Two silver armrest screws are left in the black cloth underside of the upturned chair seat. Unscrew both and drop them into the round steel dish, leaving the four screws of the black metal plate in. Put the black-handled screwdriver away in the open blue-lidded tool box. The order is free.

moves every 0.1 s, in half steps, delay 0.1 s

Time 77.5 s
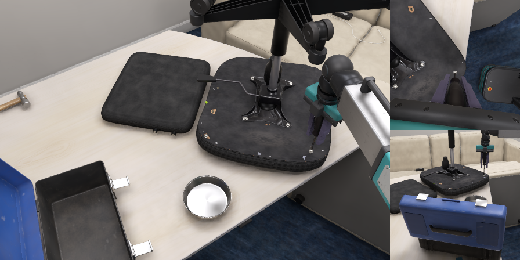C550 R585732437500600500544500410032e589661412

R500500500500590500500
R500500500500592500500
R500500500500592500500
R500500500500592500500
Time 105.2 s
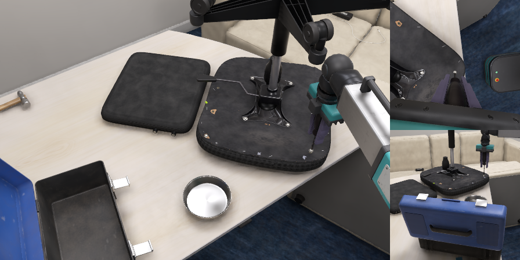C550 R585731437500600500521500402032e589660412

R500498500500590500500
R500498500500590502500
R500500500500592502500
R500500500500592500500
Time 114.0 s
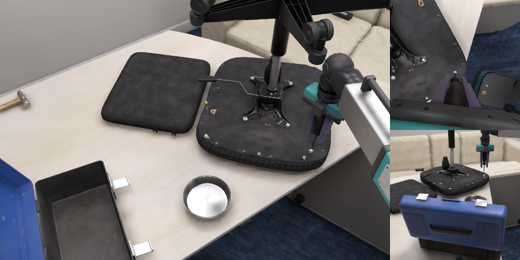C550 R585731437500600500557500418032e589660412

R500500500500592500500
R500500500500592500500
R500500500500590500500
R500498500500590500500
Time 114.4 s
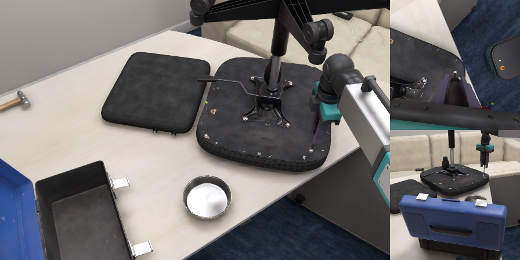C550 R585731437500600500494500400032e590660412

R500498500498592500500
R500500500498592500500
R500500502500592500500
R500500500500590500500
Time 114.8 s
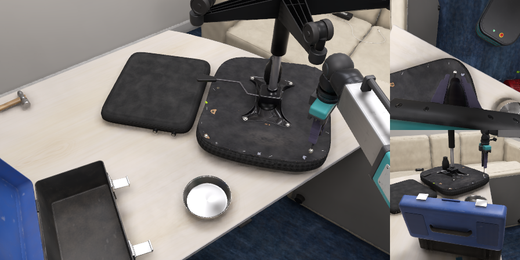C550 R585731437500600500433500425032e589660412

R500500500500590500500
R500500500500592500500
R500500500500592500500
R500502500500568500500
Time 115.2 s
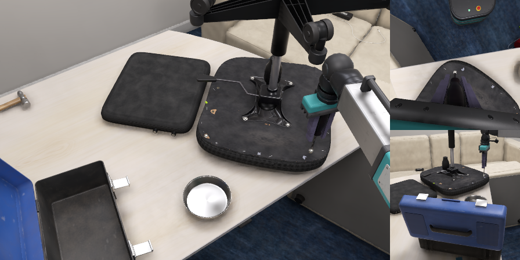C550 R585731437500600500402500482032e589660412

R500504500500532500500
R500506500
hold
hold
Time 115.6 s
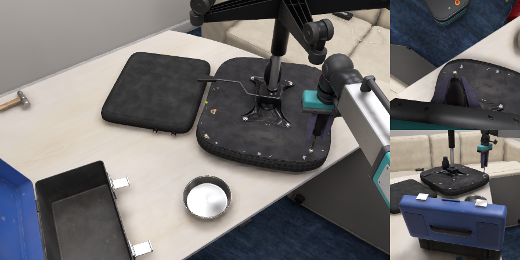C550 R585731437500600500401500513032e589661412

R500506500500462500500
R500506500500426500500
R500506500500408500500
R500506500500406500500
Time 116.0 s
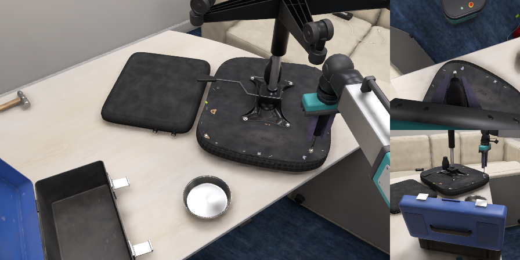C550 R585731437500600500402500480032e589661412

R500506500500406500500
R500506500500406500500
R500506500500406500500
R500506500500406500500
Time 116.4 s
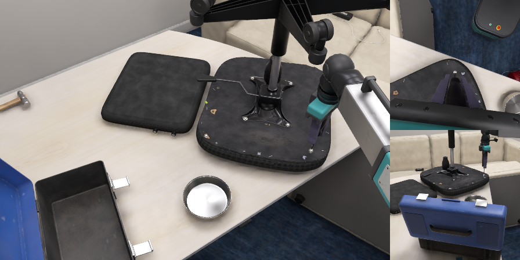C550 R585731437500600500435500424032e590661412

R500506500500406500500
R500506500500406498500
R500506500500406498500
R500506500500406500500
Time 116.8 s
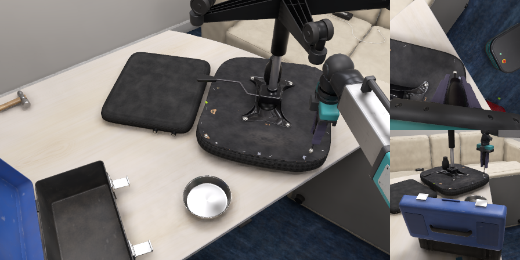C550 R585731437500600500496500400032e589660412

R500506500500406500500
R500506500500406500500
R500506500500406500500
R500506500500408500500
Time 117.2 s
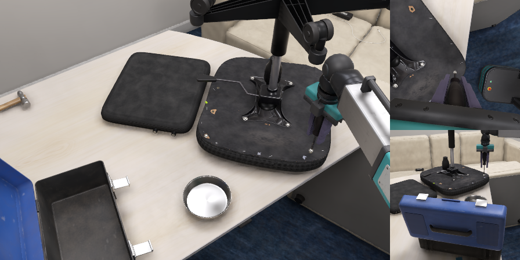C550 R585731436500600500552500415032e589660412

R500506500500408500500
R500506500500406500500
R500506500500408500500
R500502500500436500500
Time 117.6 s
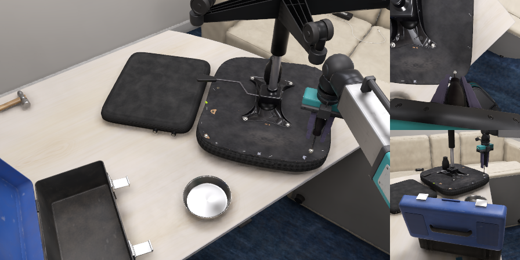C550 R585731436500600500596500472032e589660412

R500498500
R500496502500522500500
R500496500500564500500
R500498500500586500500
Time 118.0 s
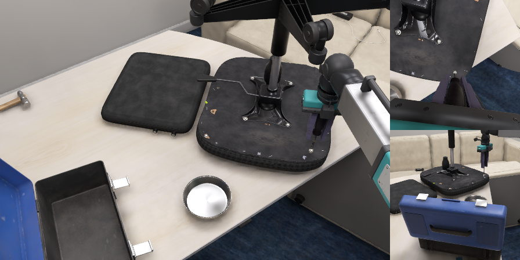C550 R585731437500600500597500478032e589660412

R500500500500590500500
R500500502500590500500
R500500502500592500500
R500500500500592500500
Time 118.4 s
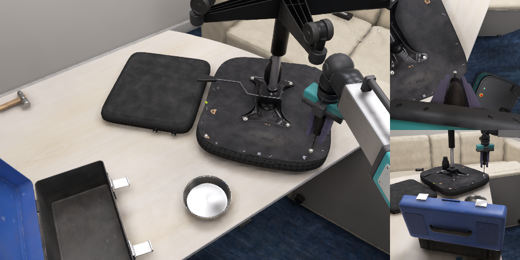C550 R585731437500600500564500423032e589660412

R500500500500592500500
R500500500500592500500
R500500500500592500500
R500500500500590500500
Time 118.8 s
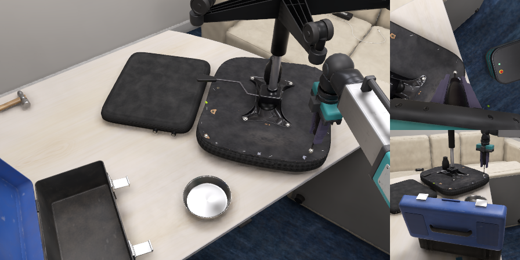C550 R585731437500600500501500400032e589660412

R500498500500590500500
R500498500500592500500
R500500500498592500500
R500500500498592500500
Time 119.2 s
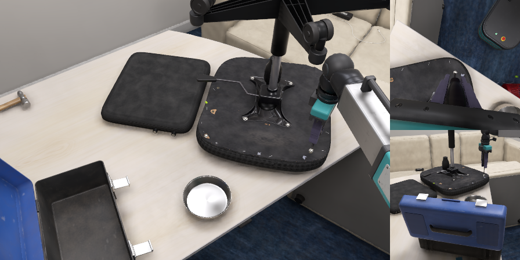C550 R585731437500600500439500421032e589660412

R500500500500592500500
R500500500502592500500
R500500500500590500500
R502500500500590502500
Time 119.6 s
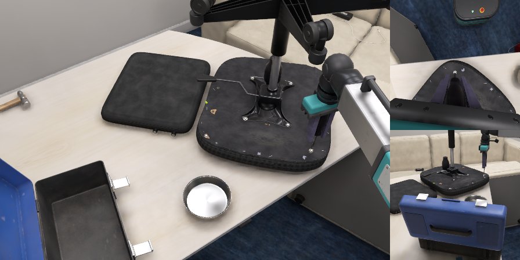C550 R585731437500600500403500475032e589660412

R502502500500568502500
R500504500500534500500
R498506500
hold
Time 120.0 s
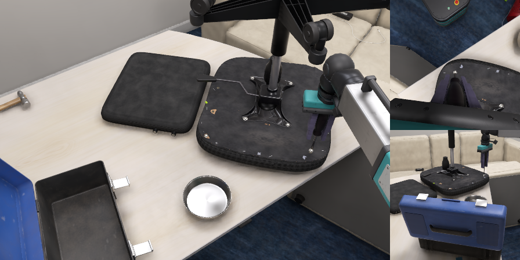C550 R586731437500600500401500515032e590660412

R500506500
hold
hold
R500506500500476500500
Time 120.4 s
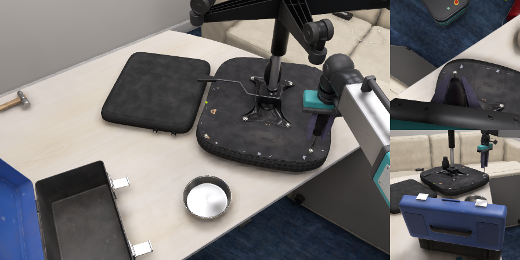C550 R586731437500600500401500515032e590660412

R500506500500440500500
R498506500500414500500
R498506500500406500500
R498506500500406500500
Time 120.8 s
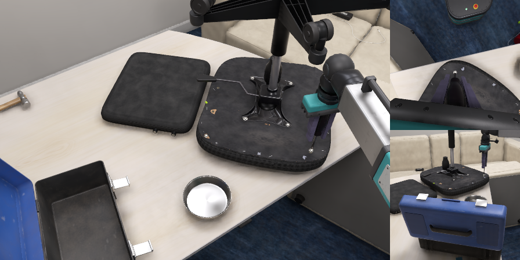C550 R586731437500600500404500471032e590660412

R498506500498406500500
R498506500498406500500
R498506500500406500500
R500506500500406500500
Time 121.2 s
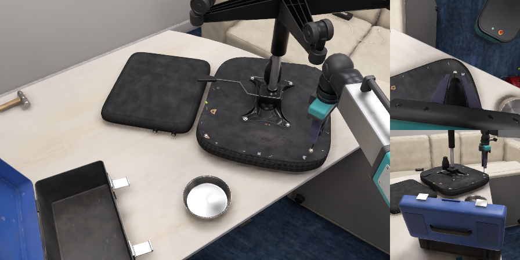C550 R585731437500600500442500418032e589660412

R500506500500406500500
R500506500500406500500
R500506500500406500500
R500506500500406500500
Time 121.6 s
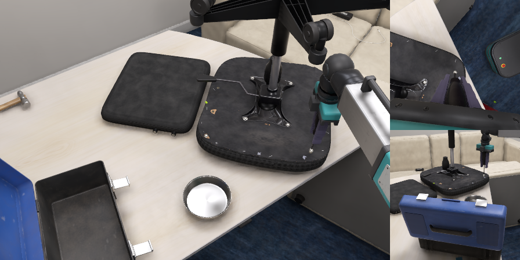C550 R585731437500600500506500400032e589660412

R500506500500406500500
R500506500500406500500
R500506500500406500500
R500506500500408500500
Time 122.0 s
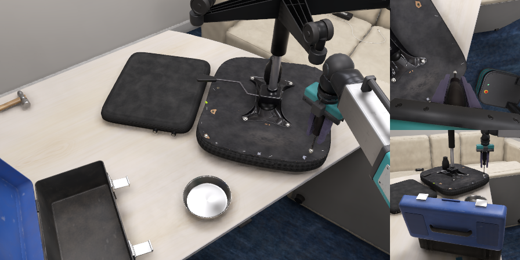C550 R585731437500600500567500426032e590660412

R500506500500408500500
R500506500500406500500
R500504500500424500500
R500498500500458500500
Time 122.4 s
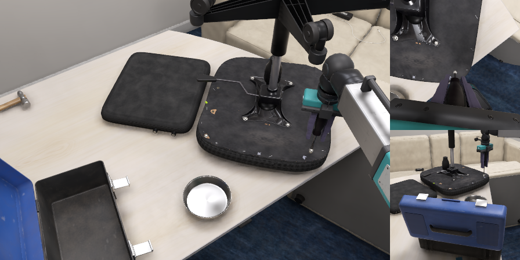C550 R585731436500600500598500482032e589660412

R500496500500504500500
R500496500500550500500
R500498500500580500500
R500500502500590500500
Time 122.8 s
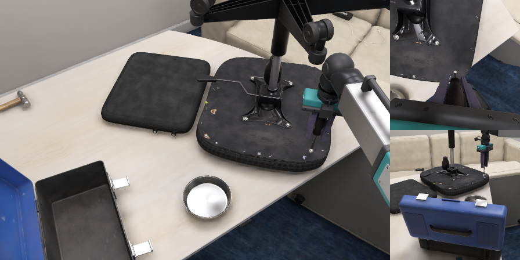C550 R585731436500600500597500476032e590660412

R500500502500590500500
R500500500500592498500
R500498500500592498500
R500500500500592500500
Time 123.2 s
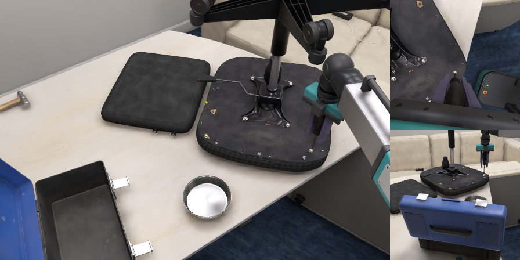C550 R585731437500600500555500416032e589660412

R500500500500592500500
R500500500500592500500
R500498502500590500500
R500500502500590500500
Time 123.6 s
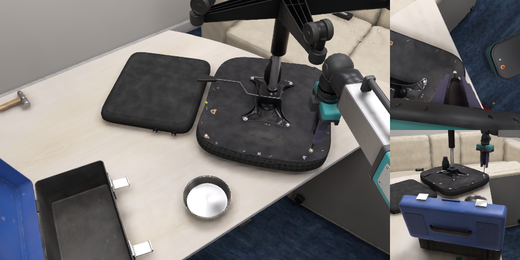C550 R585731437500600500491500400032e589660412

R500500500500592500500
R500500500500592500500
R500500500500592502500
R500500500500592502500
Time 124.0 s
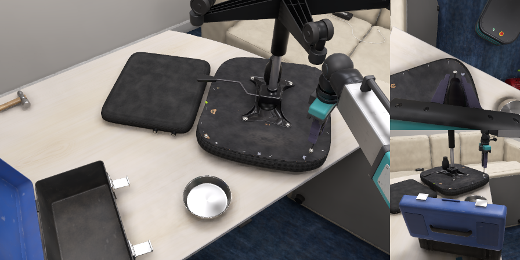C550 R585731437500600500432500427032e589660412

R502500500500592500500
R502498500498592500500
R500500500500592500500
R500500500500580500500
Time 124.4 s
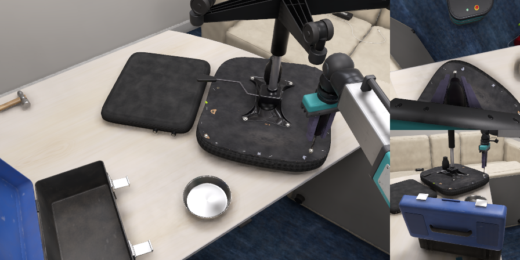C550 R586731437500600500401500486032e590660412

R500504498500546500500
R500506500500516500500
hold
hold
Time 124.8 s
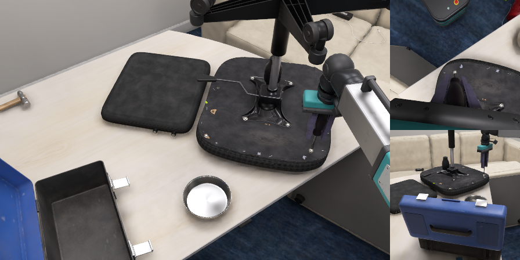C550 R586731437500600500401500515032e589660412

hold
hold
hold
hold
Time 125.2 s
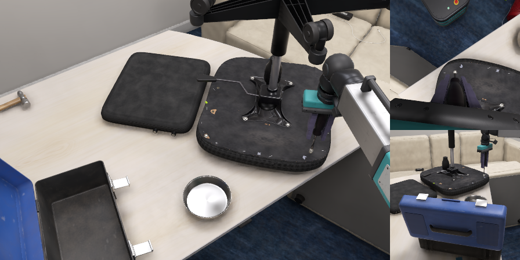C550 R586731437500600500401500515032e589660412

hold
hold
hold
hold
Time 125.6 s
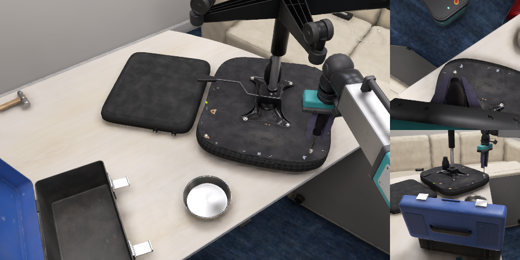C550 R586731437500600501401500515032e589660412

hold
hold
R498500498
R498496498498506502500
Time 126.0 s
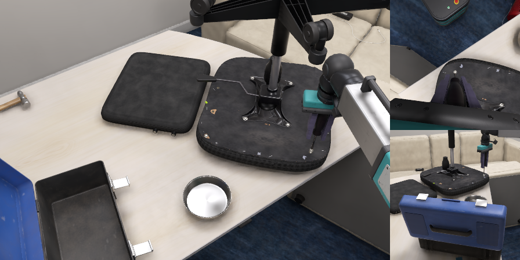C550 R586731437500600501401500515032e589660412

R500496500500538502500
R502498500500572500500
R500498500500588500500
R500500500500592500500
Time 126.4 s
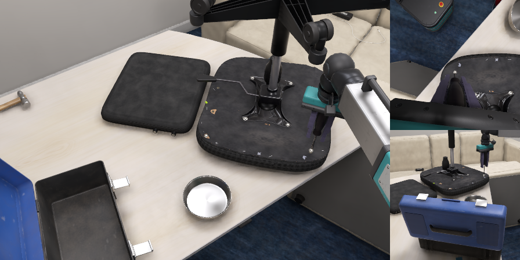C550 R586731437500600500409500540032e590660412

R500500500500592500500
R500500500500592500500
R500500500500592500500
R500500500500592500500
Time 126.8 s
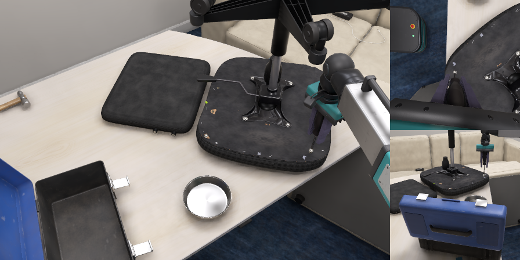C550 R586731437500600500461500592032e590660412

R500500500500570500500
R500498500500534500500
hold
hold
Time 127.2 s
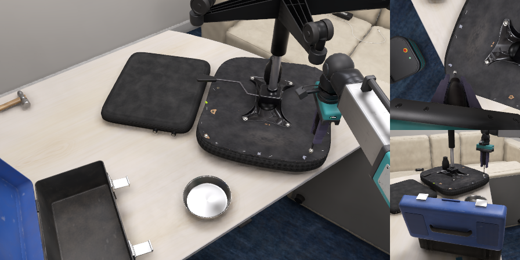C550 R586731437500600500500500600032e590660412

hold
R497500504
R494500509
R491502512
R489504514
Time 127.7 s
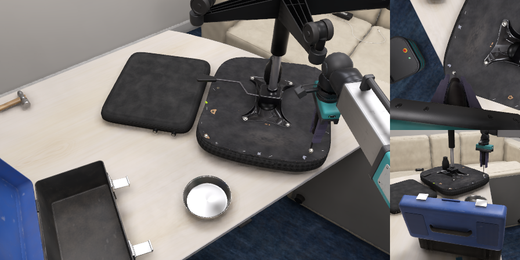C550 R585731438500600500500500600032e589660413

R491512512
R494516507
R500516502
R500510500
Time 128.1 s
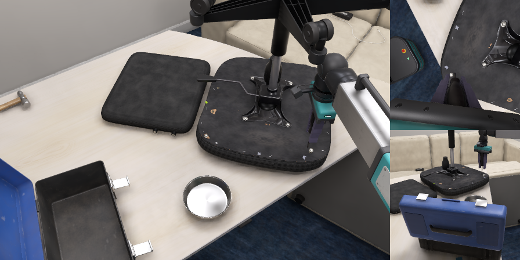C550 R583734440500600500500500600032e587662415

R500508500
R500506500
R500510500
R500512500
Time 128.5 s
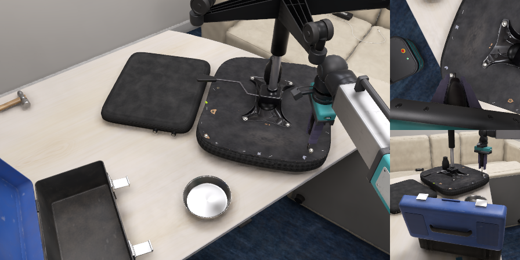C550 R583735440500600500500500600032e588663415

hold
hold
R496512501
R493512503
hold
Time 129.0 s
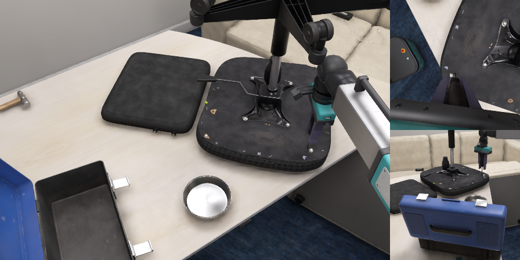C550 R583735440501600500500500600032e587663415

R494512501
hold
hold
R493512503
R493512505
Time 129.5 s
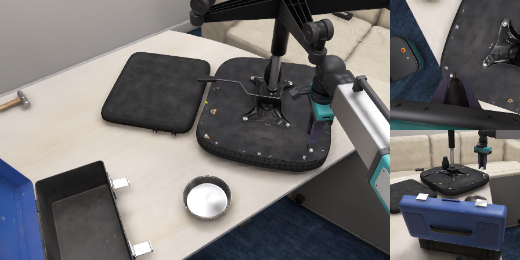C550 R583735440502600500500500600032e586664415

hold
hold
R495512505
hold
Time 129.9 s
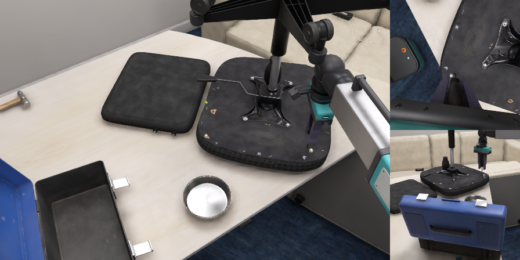C550 R583735440502600499500501600032e586664416

hold
R495508503
R495502503
R500492500
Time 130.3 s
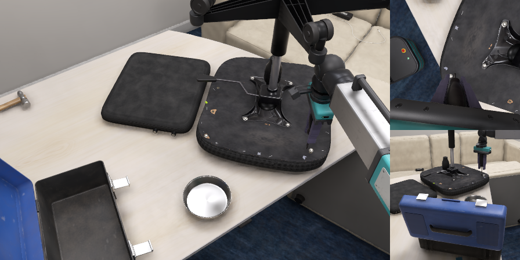C550 R583735440501600500500500600032e586663416

R503482496
R506476491
R509480488
R511490486
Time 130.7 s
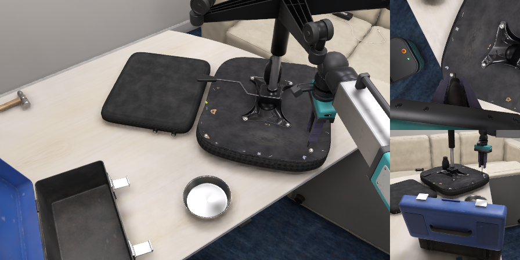C550 R583731439500600500500500600032e587661415

R513498486
R508502489
R503502495
R500502498
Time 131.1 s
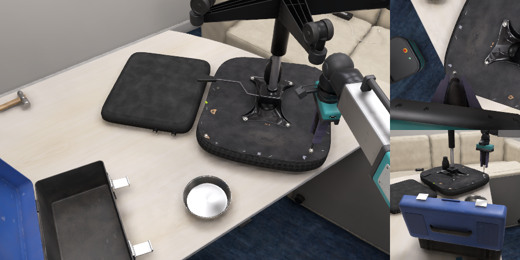C550 R585731437500600500500500600032e589660412

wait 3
R500502500
R500506500
hold
hold
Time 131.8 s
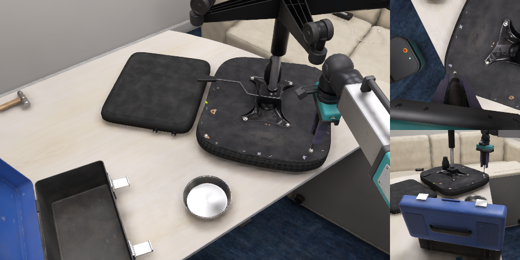C550 R585731437500600500500500600032e589660412

R500504500500464500500
R500504500500426500500
R502504500500408500500
R502504500500408500500
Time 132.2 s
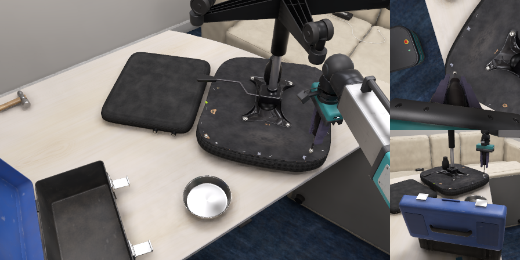C550 R585731436500600500475500597032e589660412

R502504500500408500500
R502504500500406498500
R500504500500406498500
R500504500500406498500
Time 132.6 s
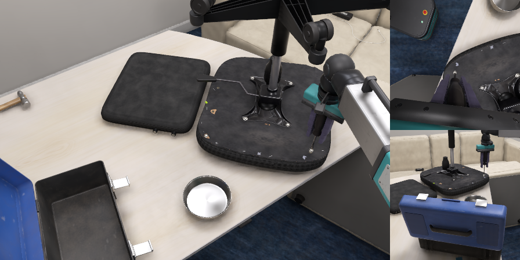C550 R585731436499600500426499567032e590660412

R502504500500406500500
R502504500500406500500
R500504502500408500500
R500504502500408498500
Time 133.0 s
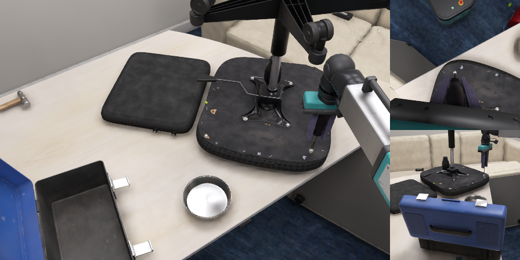C550 R586731436499600500400499497032e590660412

R500504502500406498500
R500504500500406500500
R500504502500406500500
R500504502500406500500
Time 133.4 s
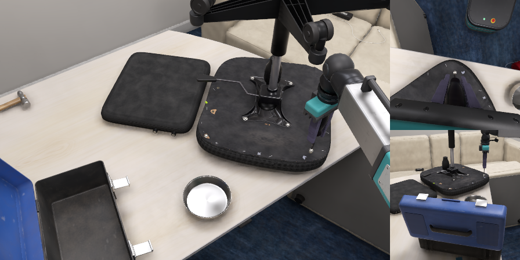C550 R586731436500600500423500436032e590660412

R500504502500406500500
R500504500502408500500
R500504500502408500500
R500504502500406500500
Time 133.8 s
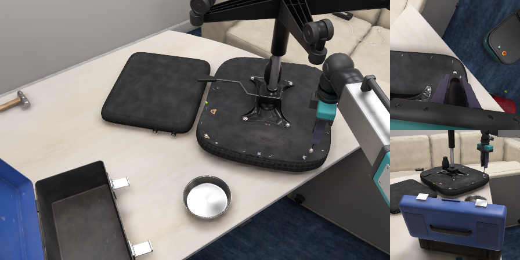C550 R586731437500600500480500402032e590660412

R500504502500406500500
R500504500500406500500
R500504500502406500500
R498504500500408500500
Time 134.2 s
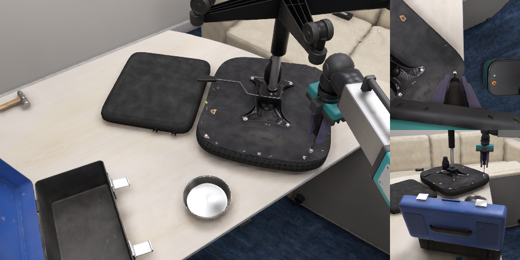C550 R586731437500600500545500411032e590660412

R498504500500408500500
R498504500500406500500
R500504500500406500500
R500502500500424500500
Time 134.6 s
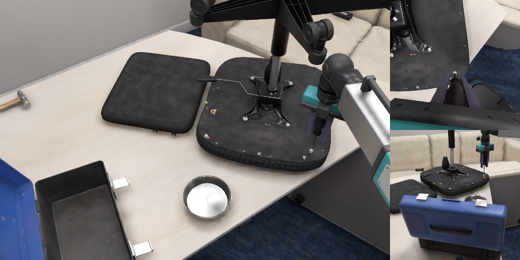C550 R585731437500600500591500458032e589660412

R500500500500458500500
R500496500500502500500
R500496500500550500500
R500498500500580500500
